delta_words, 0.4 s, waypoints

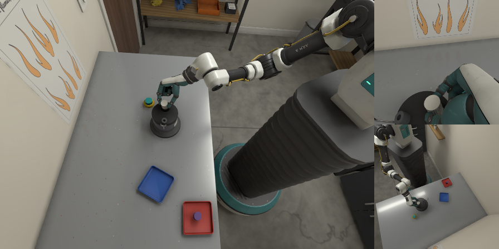R -39 623 433, -25 79 -56, -91 1 41, 12, tips 14 27 124, 15 64 126, 7 45 63, -10 43 56, -22 41 51. Base. Camera 1605, 8 88 48, 100 -9 0

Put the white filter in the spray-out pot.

R right 3 down 8 away 5 tipnear 7 tipleft 3 close 12t502512497i502488497r501499501l501499501 B500500500
